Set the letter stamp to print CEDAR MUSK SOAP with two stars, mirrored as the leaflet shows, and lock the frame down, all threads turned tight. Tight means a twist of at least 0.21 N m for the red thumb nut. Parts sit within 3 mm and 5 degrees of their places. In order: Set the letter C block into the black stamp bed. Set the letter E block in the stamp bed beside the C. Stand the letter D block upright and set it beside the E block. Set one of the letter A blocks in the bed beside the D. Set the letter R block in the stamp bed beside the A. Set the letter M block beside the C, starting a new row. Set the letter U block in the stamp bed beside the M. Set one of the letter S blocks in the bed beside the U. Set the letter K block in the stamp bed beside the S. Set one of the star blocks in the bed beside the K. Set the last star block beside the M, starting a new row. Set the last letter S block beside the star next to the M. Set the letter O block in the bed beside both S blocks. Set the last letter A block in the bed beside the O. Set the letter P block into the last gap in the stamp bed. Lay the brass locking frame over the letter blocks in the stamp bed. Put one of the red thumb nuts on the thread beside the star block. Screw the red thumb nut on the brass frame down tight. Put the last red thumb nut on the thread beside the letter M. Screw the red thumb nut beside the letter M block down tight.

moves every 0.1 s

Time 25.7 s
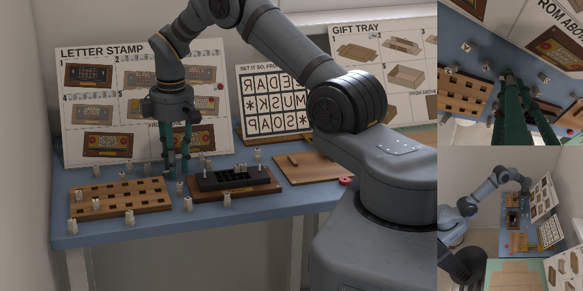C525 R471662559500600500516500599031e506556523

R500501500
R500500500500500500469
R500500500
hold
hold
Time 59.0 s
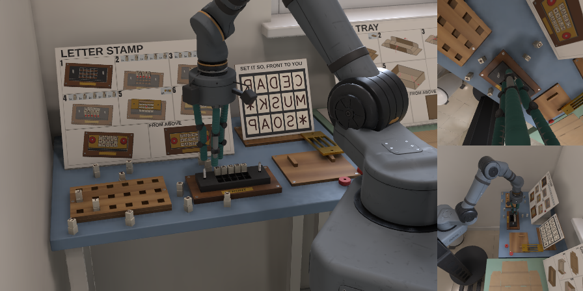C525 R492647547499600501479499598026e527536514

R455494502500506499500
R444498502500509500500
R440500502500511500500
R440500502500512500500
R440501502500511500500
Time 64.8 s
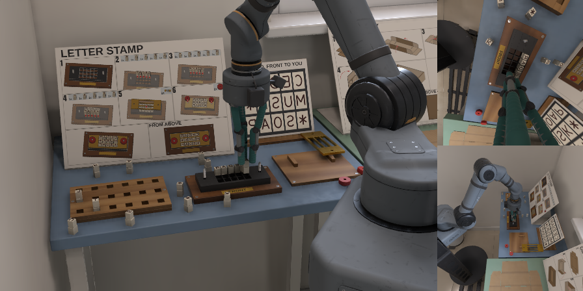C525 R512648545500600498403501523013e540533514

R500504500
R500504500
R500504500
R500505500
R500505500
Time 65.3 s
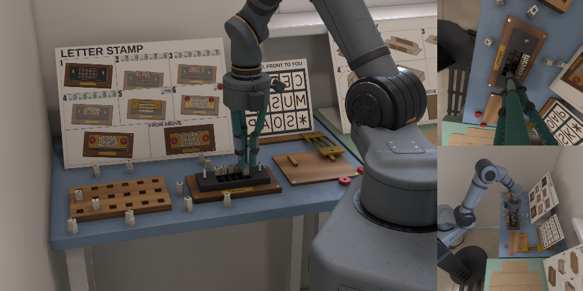C525 R512651545500600498403501523013e539534515

hold
hold
hold
R500500500500501500512
hold
R500500500500500500500
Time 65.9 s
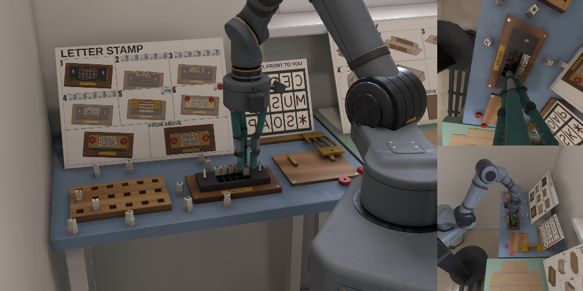C525 R512651545500600498403501524018e539534515

hold
hold
hold
R498496499
R495489497500499500500
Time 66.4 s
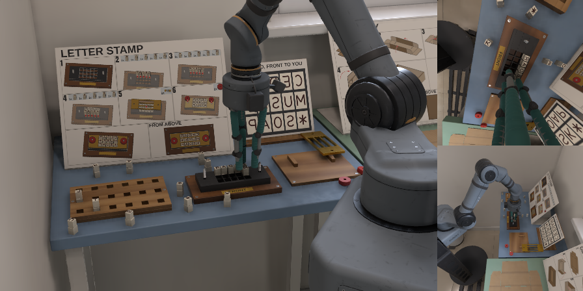C525 R512650545500600498403500524026e539534515

R484487491500498500500
R466491483500497500500
R450496476500496501500
R441499471500494501500
R440500470500493501500
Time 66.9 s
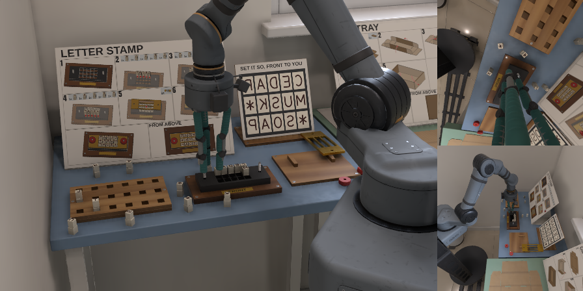C525 R492646535499600499401500517026e528533508

R439500470500492501500
R440500470500491501500
R440500470500491502500
R440499470500492502500
R439499471500492502500
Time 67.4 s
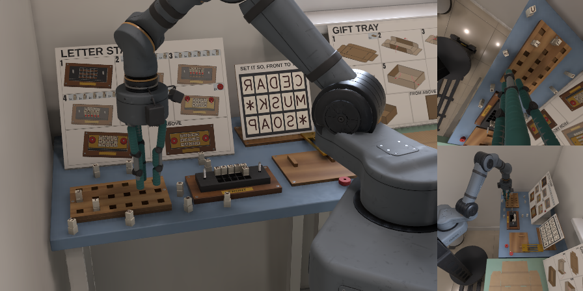C525 R456646516498600499400498500026e506539499

R439500471501492502500
R439501470501492502500
R443503472500494502500
R451508476500496502500
R466511484501497502500
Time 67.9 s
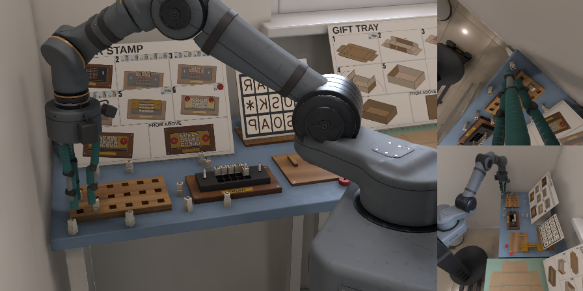C525 R428648502497600499401497489026e484551488

R483511493
R495507500
hold
hold
R500500500
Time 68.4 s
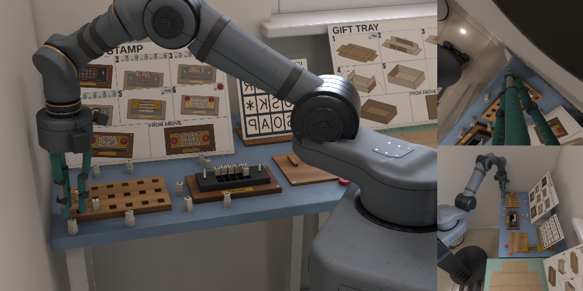C525 R424651500496600499401496487026e481554487

hold
R500504500
R499510500500499500500
R498513500
R499511500
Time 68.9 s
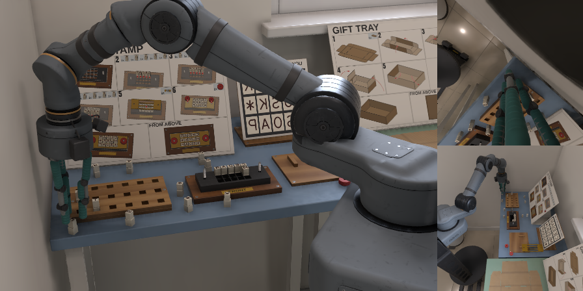C525 R424655500496600499401496486026e480556487

R500507500
R501504500
R500502500
hold
R500500500500500500474
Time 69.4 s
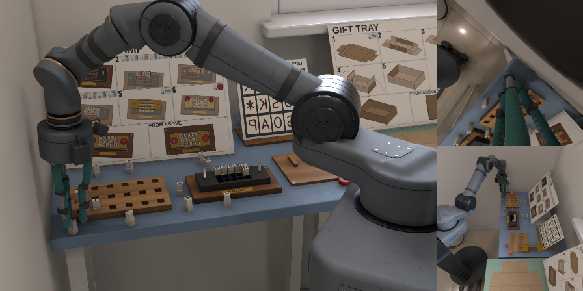C525 R424657500496600499401495487026e479557487

hold
hold
hold
hold
hold
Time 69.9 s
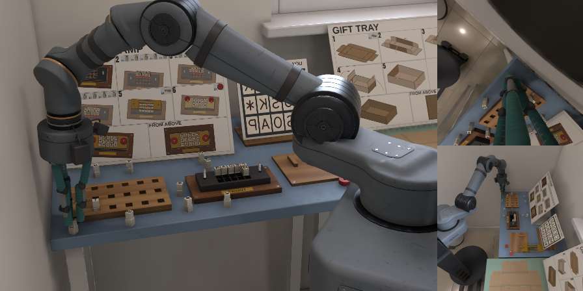C525 R424657500496600499401496487014e479557487

hold
hold
hold
hold
R500487500500501500500
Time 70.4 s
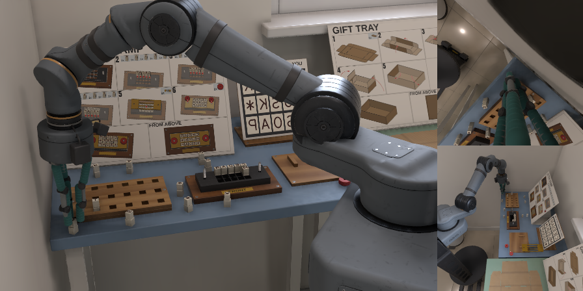C525 R424656500496600499401496487014e479557487

R501473501499504500500
R508465503499511499500
R517466508499518499500
R532476516499527499500
R546487523498535498500e536477515
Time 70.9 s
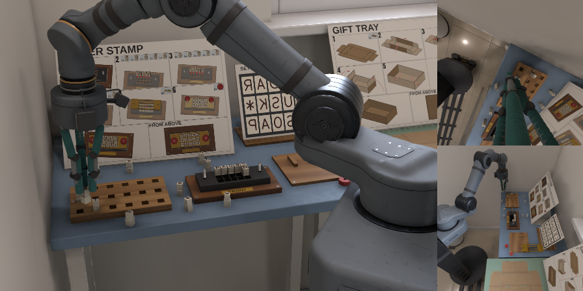C525 R434641505496600500402496521013e488546488

R552495526498541498500e538480517
R552499526498544498500
R549501524499544498500
R547501523499544498500
R546500523499545498500
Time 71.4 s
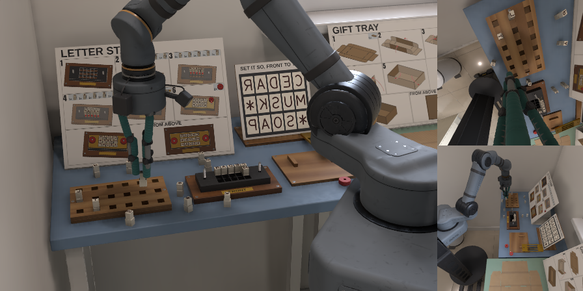C525 R460640519498600500449499586013e507536496

R545500523499545498500
R546500523500544499500
R547500524500544499500
R550500525500545499500
R552501527500544499500
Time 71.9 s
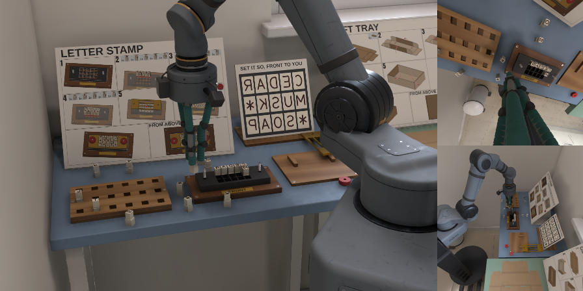C525 R486640533499600501530499595013e523530502

R554502527500541499500
R554503527500536499500
R542509521501526499500
R527515514501515499500
R512515506501506499500
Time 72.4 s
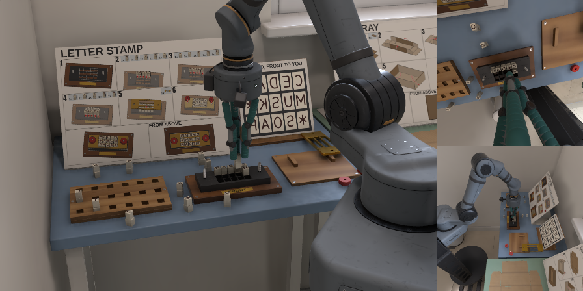C525 R508645544501600502572498569013e534529509

R503511502
R500506500
R499502500500500500500
hold
hold
R500500499
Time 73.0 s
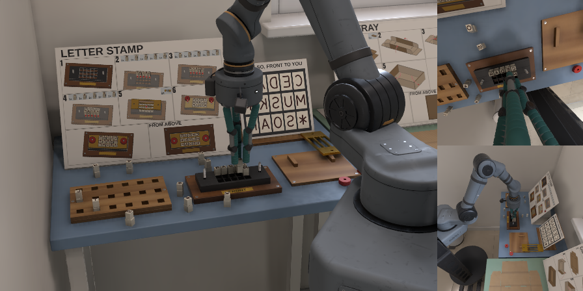C525 R508647545501600502572498569014e534530511

R500502499501501500500
R499504499502502500500
R499504500
R499504500500501500500
R500505501
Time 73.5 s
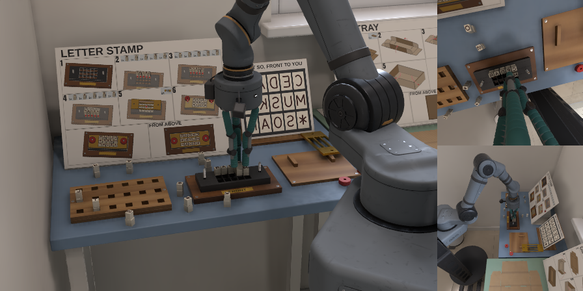C525 R508649544501600503574497567013e533531511

R500505501
R500504500
R500504500
hold
R500501500
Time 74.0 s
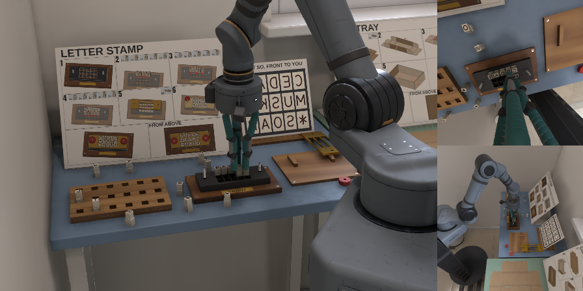C525 R508651544501600503574497567013e532532512

hold
hold
R500500500500500500512
hold
hold
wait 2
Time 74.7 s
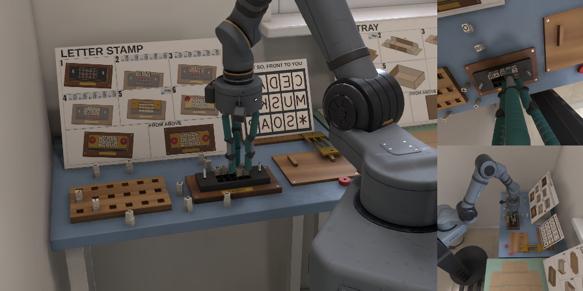C525 R508651544501600503574497567026e532532512

hold
R500496501
R498489502500502500500
R490487510500506500500
R479490522499512500500
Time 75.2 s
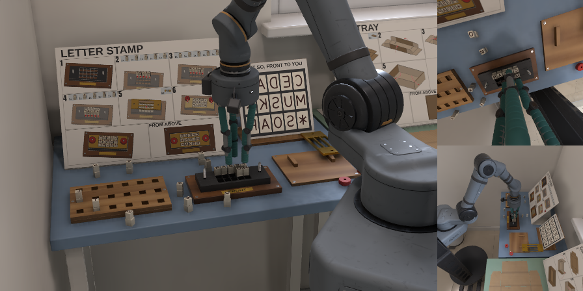C525 R505647547501600503578497562026e532531511

R471496532498516501500
R468501535498518501500
R472506529499516501500
R479511521500512501500
R488513514501507501500
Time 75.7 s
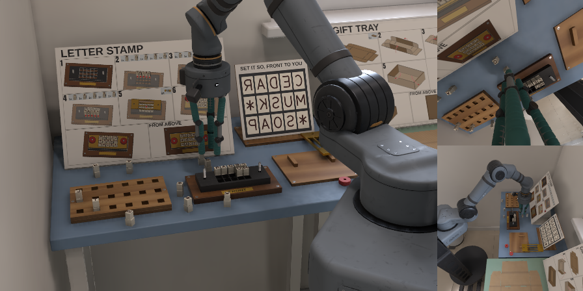C525 R491650562501600499592499539026e521542521

R495512507
R498508502
hold
R500500500
hold
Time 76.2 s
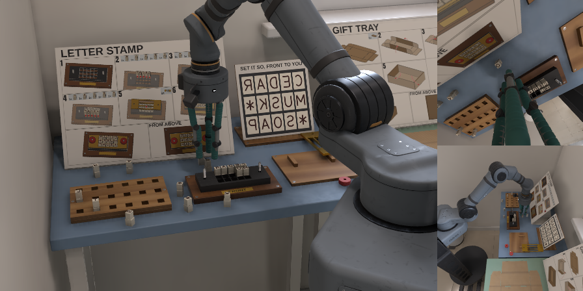C525 R490652563500600500593500538026e519545523

hold
R501505500500499500500
R501509501499498500500
R500509501
R500507501500499500500
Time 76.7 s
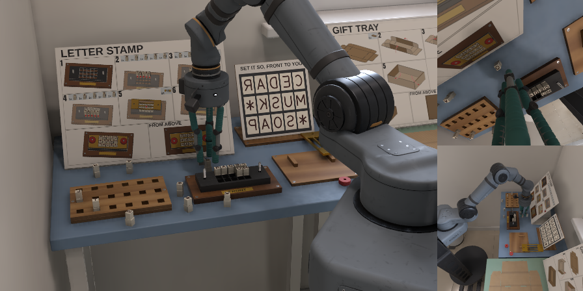C525 R490656563500600499592500539026e519546524

R500505500
R500503500
hold
hold
R500500500500500500474
hold
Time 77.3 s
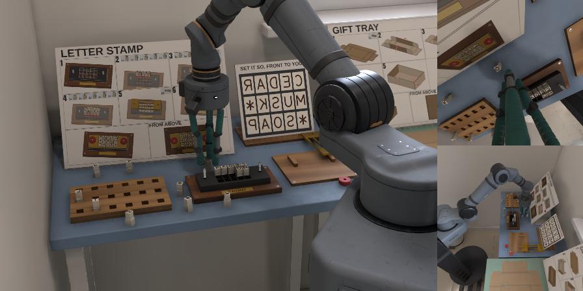C525 R490657563500600500592500540025e519547525

hold
hold
hold
hold
hold
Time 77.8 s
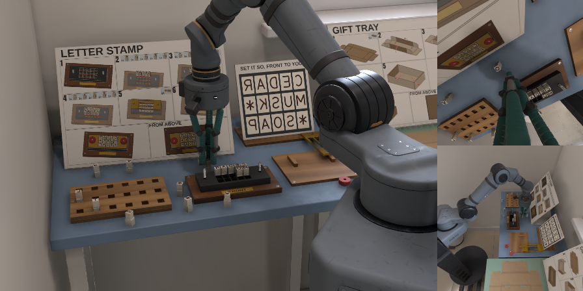C525 R490657563500600500592500540014e519547525

hold
hold
hold
R500487500500497500500
R500474499500492500500
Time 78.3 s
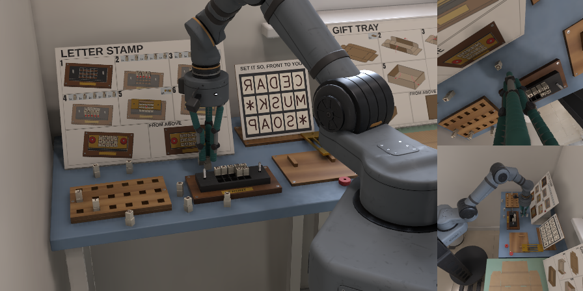C525 R490653563500600500590500543013e519546524

R502468496500481500500
R505471493500470500500
R509478488500463499500
R512485483500460499500e517486488
R514491479500458499500
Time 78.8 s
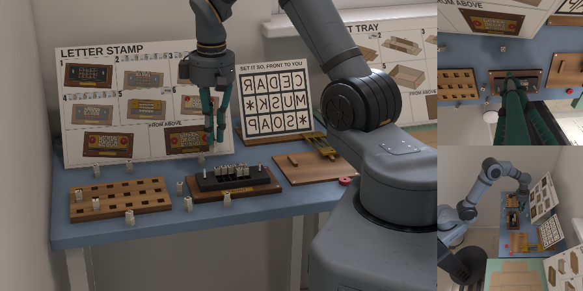C525 R495641557501600501548499588013e526537517

R516496478499458499500
R517501476499458499500
R517505475499459499500
R515511479499469499500
R510516486499481500500
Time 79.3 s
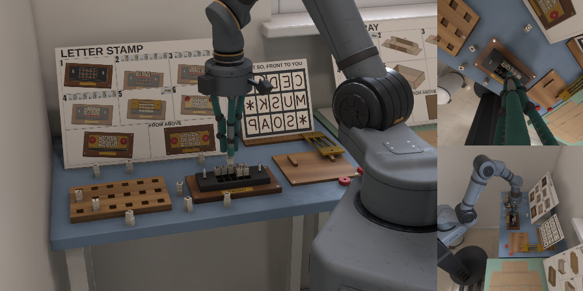C525 R503643545501600501482499598013e534531511

R504515493500491500500
R501510498500497500500
R500505499
hold
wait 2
R500501501
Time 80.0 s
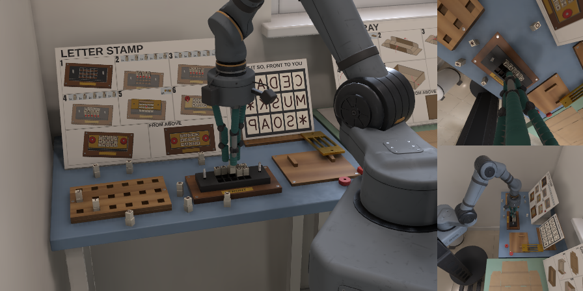C525 R504647544501600501477500597013e533532512

R500503501
R500504501
R501504500
R501504500
R500504500
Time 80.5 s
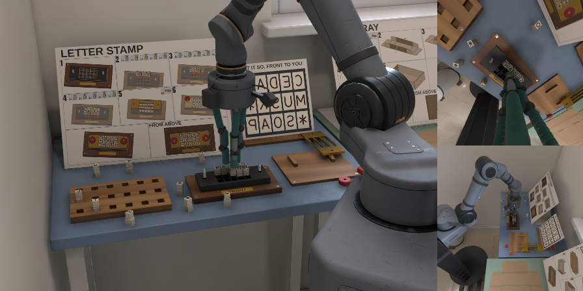C525 R504649544501600501477500597013e533533513

R500504500
R500504500
R500504500
hold
hold
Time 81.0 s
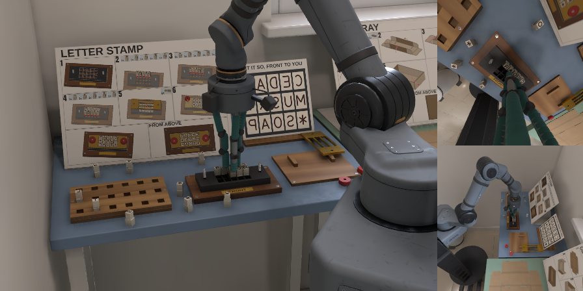C525 R504651544501600501477500597013e532534513

hold
R500500501500500500512
hold
R500500500
hold
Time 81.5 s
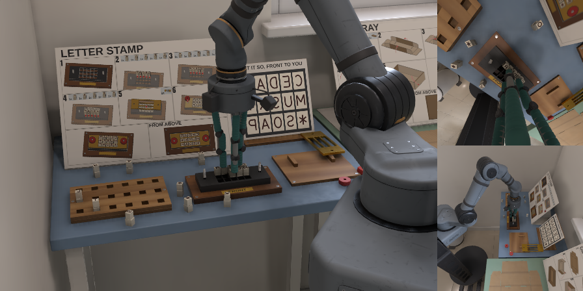C525 R504651544501600501477500597026e532534514

hold
hold
R500496499500502500500
R499489497500505500500
R498487488500513500500
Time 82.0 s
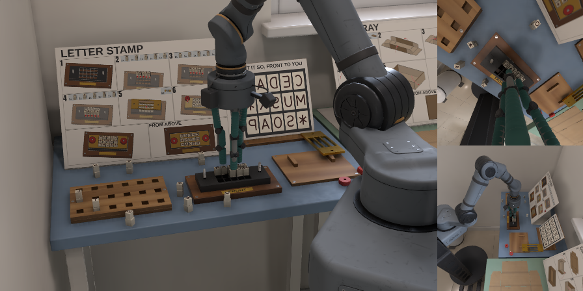C525 R504649544501600501480499598026e533533512

R496491474500526500500
R494496465500535500500
R494500463499539500500
R495506467499536501500
R496512475499528501500
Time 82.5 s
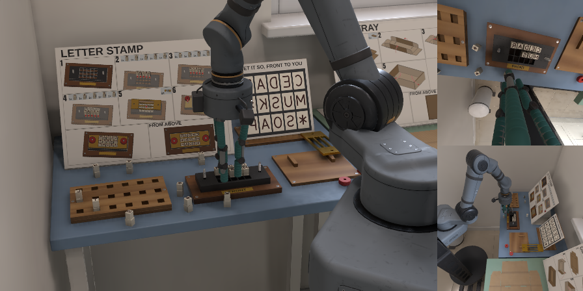C525 R501648526500600501544499590026e531528502

R497514484499518500500
R499512493499508500500
R500508498
R501503500500501500500
hold
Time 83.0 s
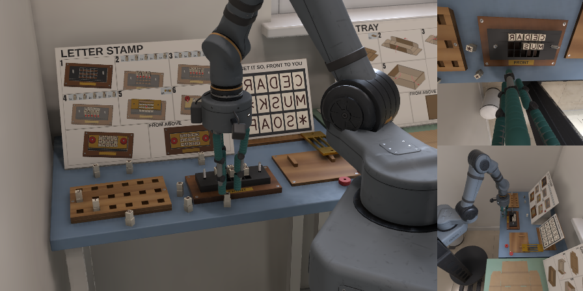C525 R501652523500600500554500584026e527529502

hold
hold
R498505501
R497509501
R498510500500501500500
R500508500
